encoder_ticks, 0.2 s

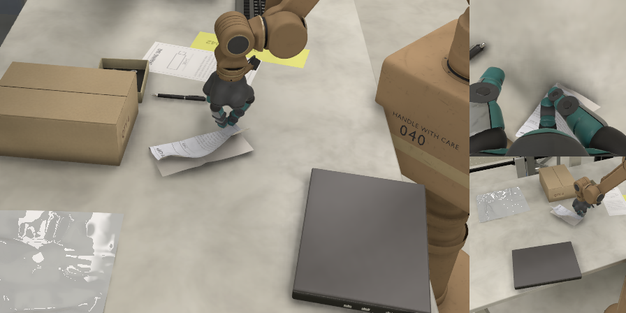R joints 31 52 144 -6 89 -103, 522 -324 38, -3 -10 -99, 30 95 -10, 46, tips 0 -77 120, 10 6 120, -10 6 120. Torso joints 224. Camera 1387 549 910, -56 -54 -62, -72 69 4
2404,2635,3684,1983,3057,871,46,0,-77,120,10,6,120,-10,6,120,224

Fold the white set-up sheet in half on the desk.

2404,2650,3703,1983,3058,871,45,0,-77,120,10,6,121,-9,5,120,224
